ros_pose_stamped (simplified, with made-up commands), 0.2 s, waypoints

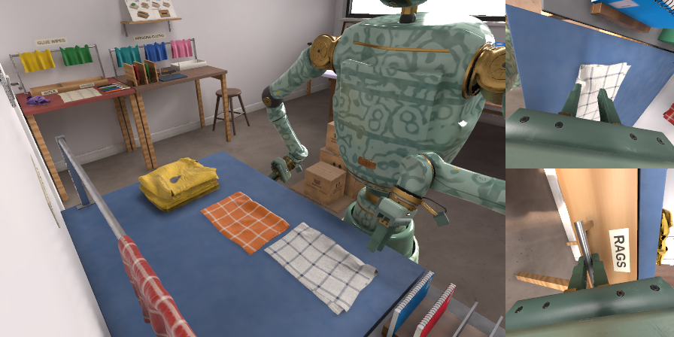R 201 -420 660, 91 0 -41, 41 1 91, 12. L 350 172 835, 48 -9 -87, 88 1 48, 31. Base. Camera 904 426 1376, -52 -69 -50, -78 62 -4
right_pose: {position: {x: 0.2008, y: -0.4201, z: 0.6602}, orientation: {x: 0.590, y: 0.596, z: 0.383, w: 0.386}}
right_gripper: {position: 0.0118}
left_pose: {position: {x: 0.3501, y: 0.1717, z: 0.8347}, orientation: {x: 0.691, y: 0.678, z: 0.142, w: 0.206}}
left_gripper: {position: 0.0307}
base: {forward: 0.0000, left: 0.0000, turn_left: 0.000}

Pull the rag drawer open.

right_pose: {position: {x: 0.1759, y: -0.4193, z: 0.6590}, orientation: {x: 0.589, y: 0.601, z: 0.379, w: 0.385}}
right_gripper: {position: 0.0001}
left_pose: {position: {x: 0.3499, y: 0.1719, z: 0.8348}, orientation: {x: 0.691, y: 0.678, z: 0.142, w: 0.207}}
